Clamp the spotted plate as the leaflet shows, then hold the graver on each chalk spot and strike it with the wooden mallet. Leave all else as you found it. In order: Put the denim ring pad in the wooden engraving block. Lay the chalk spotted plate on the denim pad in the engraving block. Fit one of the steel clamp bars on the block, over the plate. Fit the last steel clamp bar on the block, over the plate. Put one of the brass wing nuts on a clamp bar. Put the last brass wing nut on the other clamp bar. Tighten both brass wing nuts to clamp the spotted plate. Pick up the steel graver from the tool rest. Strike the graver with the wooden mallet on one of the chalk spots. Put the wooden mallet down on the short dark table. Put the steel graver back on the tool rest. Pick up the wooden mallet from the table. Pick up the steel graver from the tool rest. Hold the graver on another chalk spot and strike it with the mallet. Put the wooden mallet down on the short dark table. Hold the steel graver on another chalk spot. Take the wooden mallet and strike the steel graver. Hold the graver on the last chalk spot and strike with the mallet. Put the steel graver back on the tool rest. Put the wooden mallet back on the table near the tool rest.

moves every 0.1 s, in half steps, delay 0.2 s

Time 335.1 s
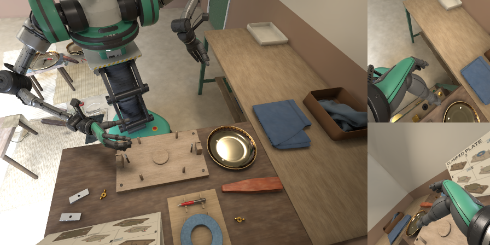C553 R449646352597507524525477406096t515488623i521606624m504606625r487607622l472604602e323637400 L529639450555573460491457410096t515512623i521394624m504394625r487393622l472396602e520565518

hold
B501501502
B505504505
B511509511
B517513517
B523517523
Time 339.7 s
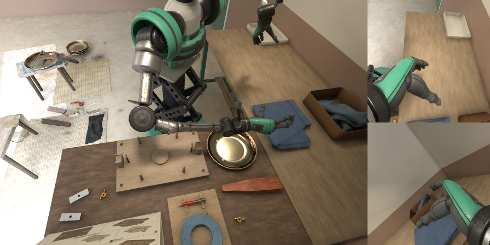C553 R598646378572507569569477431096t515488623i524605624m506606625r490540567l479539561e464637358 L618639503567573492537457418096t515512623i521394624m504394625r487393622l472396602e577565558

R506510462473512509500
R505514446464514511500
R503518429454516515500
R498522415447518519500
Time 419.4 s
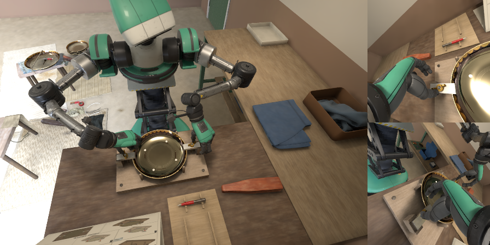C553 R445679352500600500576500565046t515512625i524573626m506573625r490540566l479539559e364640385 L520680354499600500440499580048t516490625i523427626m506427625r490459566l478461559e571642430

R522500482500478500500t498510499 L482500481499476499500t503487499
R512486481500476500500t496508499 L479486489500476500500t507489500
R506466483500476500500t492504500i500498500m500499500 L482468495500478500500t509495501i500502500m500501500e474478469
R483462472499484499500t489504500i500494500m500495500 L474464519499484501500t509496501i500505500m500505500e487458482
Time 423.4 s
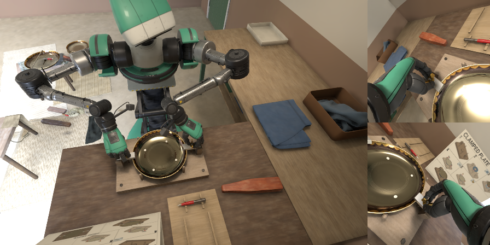C553 R442680344501600500539500408009t514533624i524557625m506559626r491540561l480539555e351633396 L511681359500600501410500544011t517466624i523439625m506440625r490460559l479460553e557615418

R501500501500562500500t503512496m500491496r499501498l500500498 L500498500499600501500t498484494i499509497
R500500500501560501500t504514496i498494498m499490495r499501498 L499498499497600500500t498482493i499510497m500506497r499499499l500499499e561518577
R501500501501560501500t505515495i498493497m499488494l500501499 L497498500497600500500t497481493i499511497
R501498501500562500500t506517494i498492497m499487494r500501499l500501499 L497498500500600500500r499499499l500499499
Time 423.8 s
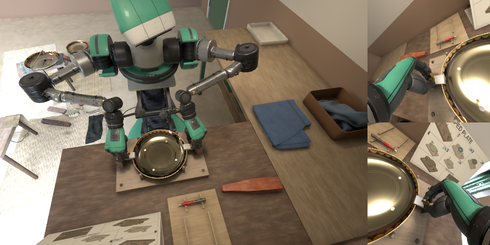C553 R442680344501600500497500400009t513533624i524556625m507559626r490540558l479539552e358633389 L512682359500600501458499591011t518466624i523438625m506443625r490459557l479459552e570618432

R501498501500562500500l500501499 L497498500500598500500m500504498r500499499
R500500503500560500500r500501499l500501499e555496471 L494498500499598501500e521516543
R500500503501558501500m499486493r500501499l500501499e553480475 L494498500499596501500t495481493i500512496m500501500
R499500501501556501500e552464479 L493498501499594501500t498481493m500504498
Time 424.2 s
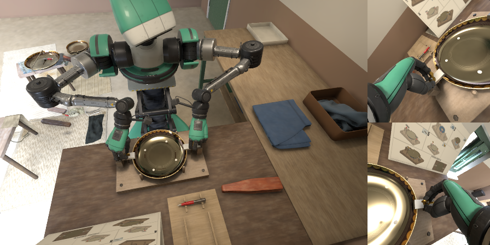C553 R442680344501600500461500408009t512534623i524556625m506560626r490541557l478540551e366634384 L513681359501600501516499599010t519466624i522436626m506445623r490458556l478458551e576622442

R497500503501544501500e537464487 L491498502500574503500
R497502506500524500500t504513496i499496498m499483492r499502499 L490498504500540503500
L487498507501516501500
R497502506
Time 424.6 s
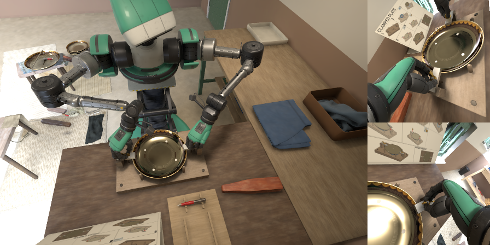C553 R442680343500600499432499426006t514536623i523553624m506561627r490542556l478541551e375628380 L513681358500600499566501576008t527465624i521435626m506449622r490457556l478458551e578624445

L488498508
Rt505514495i499499500m500482491
L491498505503510500500
Re503492500 L491500505503536500500
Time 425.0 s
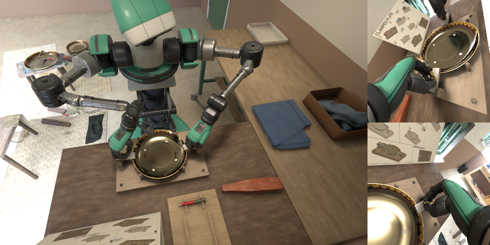C553 R442680343500600499431499427005t514536623i523552623m507561627r489543556l478541551e376628380 L513681358500600499568501574008t522465624i522436626m506449621r490457556l478458551e578625445

Rm497484492 L491500505504566499500
L491500505503582500500
Rm496483491 L491500505503586500500
Ri499500500m497481490 L493500507503586500500
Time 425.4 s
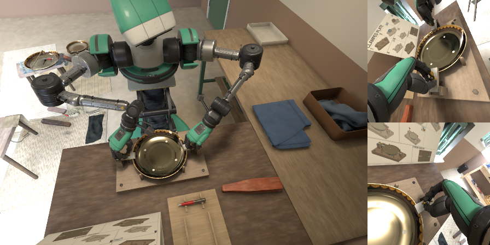C553 R442680343500600498431499427005t515536623i523552623m508561627r489543556l478541551e376626380 L513681358501600499589500545008t522465624i522435626m506448621r490457556l478458551e576627440

L494500508503580500500e467508441
L494500508503552500500
Rm502484491
Lt491484494
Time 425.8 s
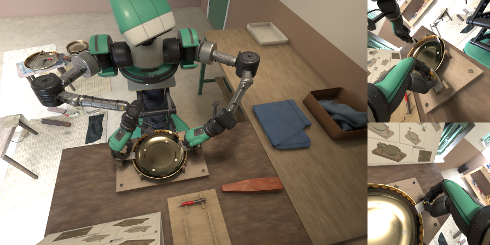C553 R442680343501600499431499427005t515536623i522552624m503560626r489543556l478541551e376626380 L512681357500600498600500500007t525464623i521434626m506449621r490457556l478458551e572629432

Rm502483491
L497500511504508499500
Rt503513496i500499500 L495500510504526499500
L495500510504538499500
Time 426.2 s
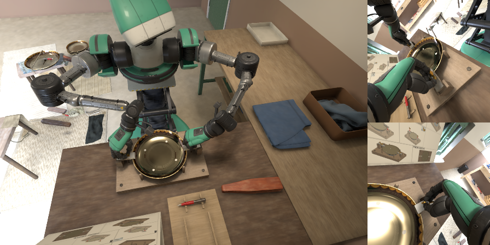C553 R442680343501600498431499427005t516537623i523553624m505560626r489543556l478541551e376626380 L512681358500600498600500496007t524464623i521434626m506449621r490457556l478458551e571629430

L497500511503530500500
hold
Rt501513495i500501500m499483491
hold
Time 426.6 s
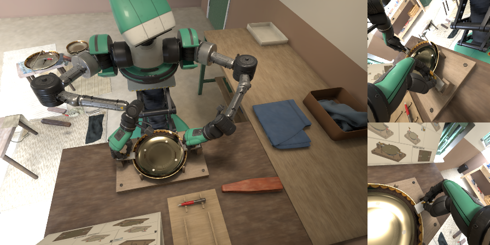C553 R442680343501600499431499427005t516536623i523552624m506559626r489543556l478541551e376626380 L512681357500600498598500480007t524464623i521434626m506449621r490457556l478458551e568630426

R498504504503496500500t501509497m500487494 L498500510504500499500t492486495m500499501
R497504506503484500500t501503499i500499500m501496498e490482507 L498500510504488499500t492488496i501512497m500498501
R497504506501472501500t501499500i500501500m501501500e481472512 L498500510503474500500t495493498i501508498
R500504506501464501500t500498500i500502500m501502500 L498500510504466502500t499498499i500502499m501500500
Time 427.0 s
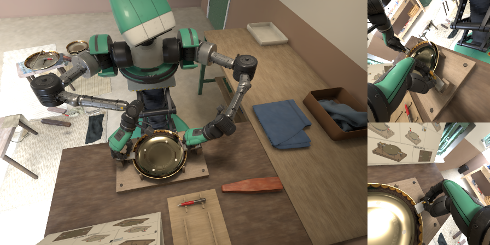C553 R442680343501600499433500426005t515536623i523553624m504560626r489543556l478541551e376626380 L512681357500600499598500481007t523464624i522434626m506449621r490457556l478458551e568630426

R498496504501462501500t499497500i500503500m501503500 L498494510504464502500t502500500i499499500m500500499
R497472503503464500500t499497500i500503500m501503500 L498470510503466500500t502501500i499498500m500499500
R497452503501470499500t499492501i501510501m500506500r500499502l500499501 L497450508503472500500t502501500i499497501e512474525
R500460503500482500500t499492501i500512501m500506500r501496503l501498505 L497456506503484500500t501502500i500496500m500497500
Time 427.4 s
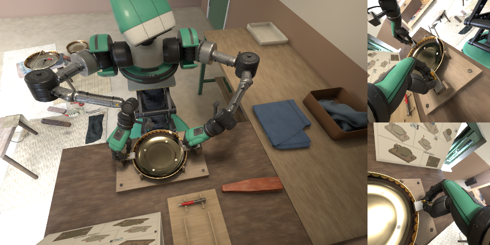C553 R442679344500600500452499412010t516533623i523555624m506562626r489543556l478541551e371623383 L512681358500600499600500505009t522466624i521434626m506448621r490457556l478458551e571629431

R500484503i500510501r500499505l500499504 L497484503503494500500t498507500i500494500m500489502r500501502l500501502
Rm501502500r500499504 Lt495508500i502497499m500487502r500501504l500501503
Rr500500506l501499505 Lt494507500i502500499m500489503r500503505l501503504
Ri500501500r500499505l501499504 Lt494504501i502503500m500494502r500501506l501501505
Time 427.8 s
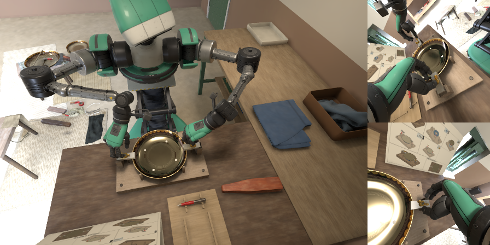C553 R442673344500600500462500408027t515526624i523567625m506568626r490541560l478540555e368621385 L512674359500600500599500515019t523469624i521429626m506441622r490458557l478459552e573626434

Rt500501500m500498499r500500505l501499504 L500498503i501502500m500497501r500500504
R500502500500474500500r500500502e477496513 Lt498501500m500498501r500499503l500500503
R500506500501434499500t501507499i500498500m500496499r500501500l500501500 Lt499500500r500500502
R499506501501404499500t500502500i500499500m500498500r500500501l500501500 Lr500500502l500500502
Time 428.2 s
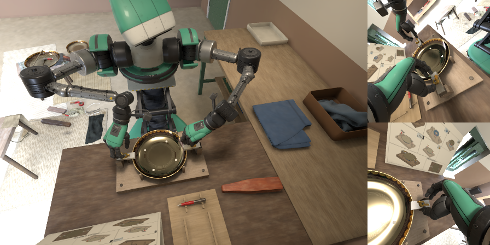C553 R442673344500600500463500407028t515526624i523568625m506568625r490540566l479539559e368621385 L512674359500600500599500515028t516475625i524431626m506432625r490459563l479461557e573626434

R496504501499394499500t500503500m500499500r500499500
R497500500499392499500t500509498i500496499m500496499r500500498l501500498e431524552 Lr500500501
R499500499499392499500t499500500i500501500m500499500r500500499l501499500
R499498499499394499500t500505499i500497500m500497499r500500499l500500499
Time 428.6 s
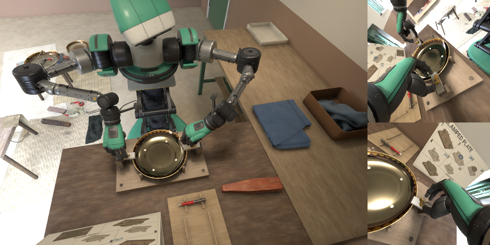C553 R442674344499600500536501407020t515531624i523567625m506565625r490540566l479540559e352625395 L512674359500600500599500515029t515475625i524431625m506431625r490459565l478461559e573626434

R499498499500396497500t500495501i500500501m500502501r500500501l500500501
R499498499501398499500t500496501r500500501l500500501
R501498499501398499500e519508480 L500500500
R501500499501396499500
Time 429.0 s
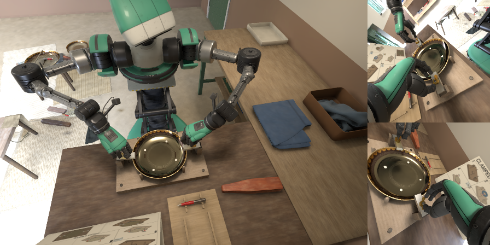C553 R441674344499600500584500446017t515532623i523565625m506564625r490540565l479539559e348628399 L512674359500600500599500515029t515475625i524431625m506431625r490459566l478461559e573626434

R501498499500394497500
R500502500499392499500
R500500500499392499500e573508446
R503498500500394500500
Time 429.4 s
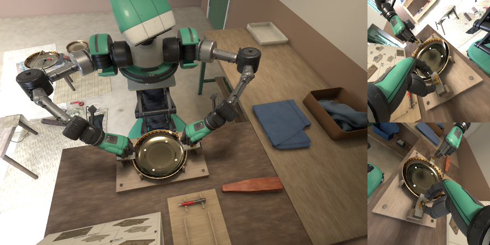C553 R441674344500600500599500516021t515529624i524565625m506565625r490540566l479539559e354631393 L512674359500600500599500515029t515475625i524431625m506431625r490459566l478461559e573626434

R503498500501394501500
R503498500500392503500e598496459
R500500500499392501500
R500510500499412501500
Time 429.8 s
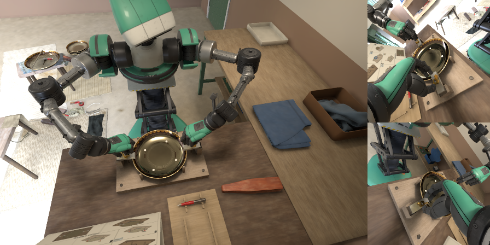C553 R442674344501600500562499579022t515529624i524565625m506565625r490540566l479539559e370632382 L512674359500600500599500515029t515475625i524431625m506431625r490459566l478461559e573626434

R500534500500452503500
R499542499t500505500i500495500m500495500e513510496
R497528500499498501500
Rt500505500i500494500m500495500
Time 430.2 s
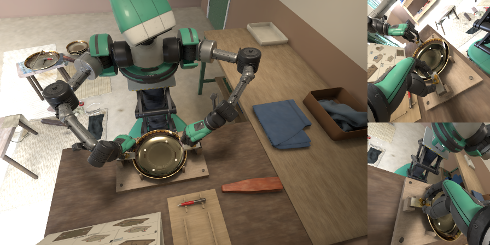C553 R442678344501600500517500599021t515529624i524565625m506565625r490540566l479539559e385633377 L512674359500600500599500515029t515475625i524431625m506431625r490459566l478461559e573626434

Rt500504500i500499500m500495500
Rt500499500m500495500
Rt500501500i500498500m500499500
Rt501508497i499494498m500497498r500500499l500500499
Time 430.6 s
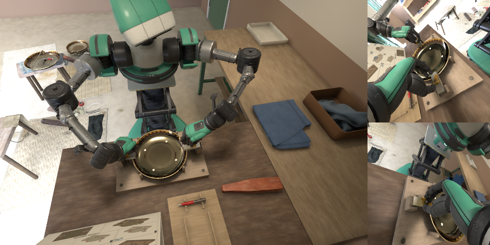C553 R442680344500600500516500599013t515532625i524561626m506559626r490540566l479539559e384633377 L512674359500600500599500515029t515475625i524431625m506431625r490459566l478461559e573626434

Rt501515495i499491497m499495496r500500497l501500497
R500500500500520500500t501515495m499494497
R500498500500562500500r500500497
R499498501500598500500m500495498r500500497l501500497e417504528
R499498501500614500500t503514496i498492498
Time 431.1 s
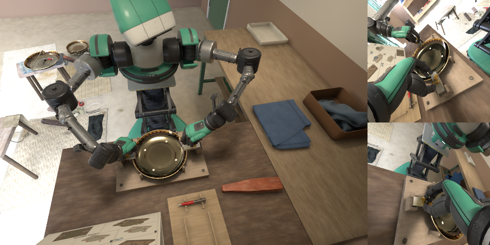C553 R442680343500600500526500597009t515534624i524560625m506558624r490540563l479539557e383634378 L512674359500600500599500515029t515475625i524431625m506431625r490459566l478461559e573626434

R499498501499616499500t506516495i498491497m500492496r500500497e398496548
R500500500499616499500t509518494i498492497m499489495r500500497l500500498
R499500499499618499500t512519494m499486494
R499500496499618499500t516519494i498495498m498487494r500501498l500501498e428484558
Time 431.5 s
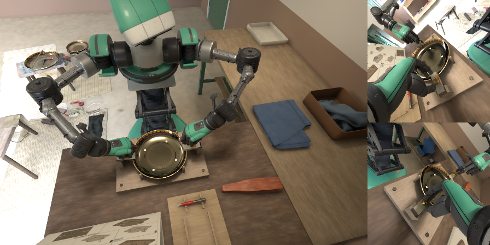C553 R442680344499600500591501542009t506535623i524556624m507562626r490540560l479539554e361634387 L512674359500600500599500515029t515475625i524431625m506431625r490459566l478461559e573626434

R499502496499616499500t511518494i499495498m498487494r500501498
R497504494499608499500
R498506491497596497500t510512496r499501499l500501499
R498504489497562497500t513505500i500502501m496486495r499502499
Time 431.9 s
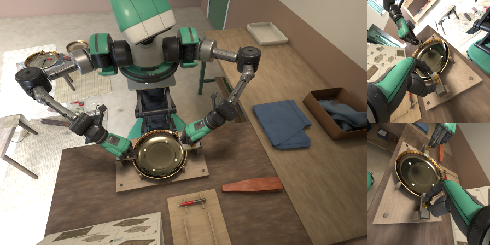C553 R442679345499600500597501475002t505541621i522551622m509565627r491541557l479540552e351631396 L512674359500600500599500515029t515475625i524431625m506431625r490459566l478461559e573625434

R495504488497528500500
R492504488499510501500
Rt515508499m496487494r500500501l500500501
Ri500499500m496486494
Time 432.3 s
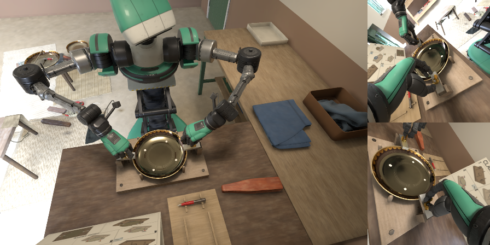C553 R443679346501600500583499444002t501541620i522552623m510565628r490542556l479541551e348630399 L512674359500600500599500515029t515475625i524431625m506431625r490459566l478461559e573626434

R492504488497508503500t515510498
R492506488497528503500t515511497i500498499m496485493r500501499e500490500
R490506490499550501500e499486501
R490504490499562501500t515511497l500501499
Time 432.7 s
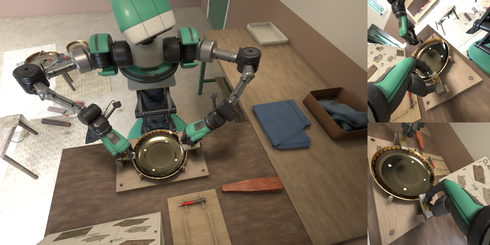C553 R443679345501600501581500442002t501541620i522551623m510564627r490542557l478541552e348630399 L512674359500600500599500515029t515475625i524431625m506431625r490459566l478461559e573626434

R489504488497562503500
R488504490497542503500
R485502489497522503500
R485502489
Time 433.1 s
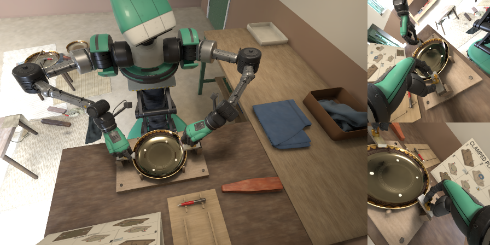C553 R444680345501600501556500417000t497544618i522550622m512564627r490543556l478542551e349628398 L512674359500600500599500515029t515475625i524431625m506431625r490459566l478461559e573626434

hold
R485502489497514503500
R485504489498552504500
R485504489498586504500
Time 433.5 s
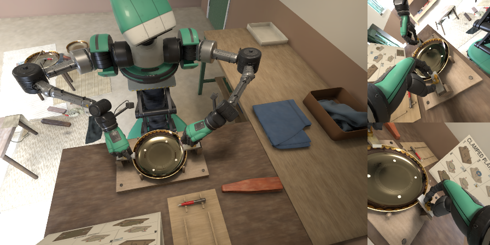C553 R444680345502600500552499415000t497544618i522550622m512564627r490543556l478542551e350628397 L512674359500600500599500515029t515475625i524431625m506431625r490459566l478461559e573626434

R483502491498572504500
R482502492497538503500
Rt520507501i499498500m494484494e506494497
hold
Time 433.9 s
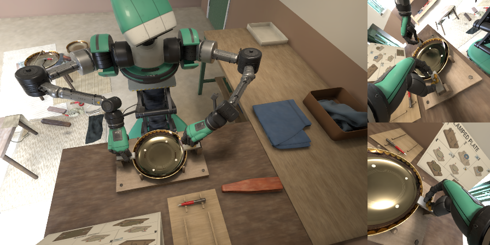C553 R445680345502600500519500402000t495547617i522550622m512563627r490543556l478542551e355627392 L513674359500600500599500515029t515475625i524431625m506431625r490459566l478461559e573626434

hold
R476504492501466504500t518507500i500498500m494483494
R476504492501422504500t517503502i501502501m494485495r500499502l501499501
R476506492500404503500t513493504i502511502m495494496r500498504l501499503e457512539
